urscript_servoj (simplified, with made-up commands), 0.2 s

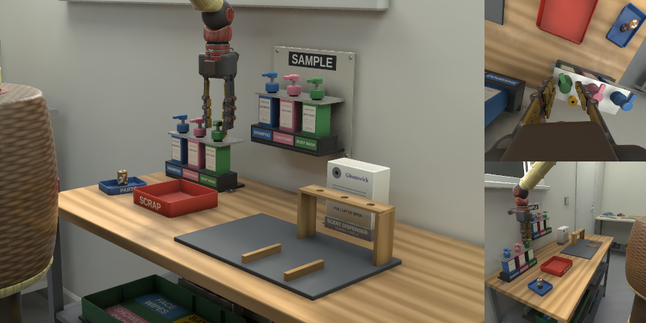R joints -27 52 21 56 0 50 171, 708 338 184, 0 0 -100, -59 81 0, 46. Torso joints 422. Base. Camera -69 -1326 517, 44 87 -23, 89 -45 1
servoj([-0.4627, 0.9021, 0.3732, 0.9822, -0.0007, 0.8745, 2.9772])
rq_move(166)
set_torso([0.422])
set_base([0.000, 0.000, 0.0000])

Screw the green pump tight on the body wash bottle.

servoj([-0.4617, 0.8748, 0.3619, 0.9910, 0.0018, 0.9096, 2.9093])
set_base([0.000, 0.000, 0.0001])
